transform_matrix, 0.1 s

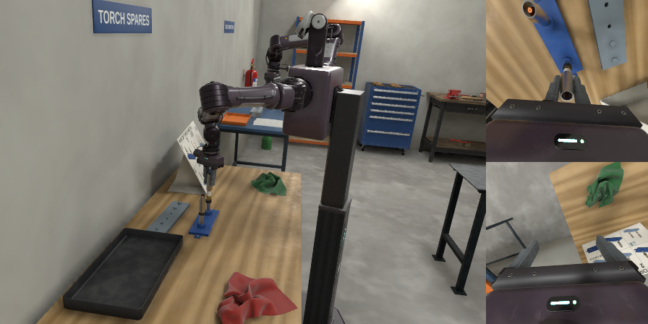R 376 -457 445, 0 0 -100, 0 100 0, 110. L 380 233 162, 0 0 -100, 97 -26 0, 24. Base. Camera -324 1616 775, 36 -88 -32, -92 -39 7
right matrix: -1.000 0.000 -0.002 0.376 0.000 1.000 0.001 -0.457 0.002 0.001 -1.000 0.445; gripper: 0.110
left matrix: 0.259 0.966 -0.001 0.380 0.966 -0.259 0.004 0.233 0.003 -0.002 -1.000 0.162; gripper: 0.024
base: 0.000 0.000 0.000

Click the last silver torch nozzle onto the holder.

right matrix: -1.000 0.000 -0.003 0.376 0.000 1.000 0.001 -0.457 0.003 0.001 -1.000 0.445
left matrix: 0.259 0.966 -0.001 0.380 0.966 -0.259 0.004 0.232 0.004 -0.002 -1.000 0.160; gripper: 0.000
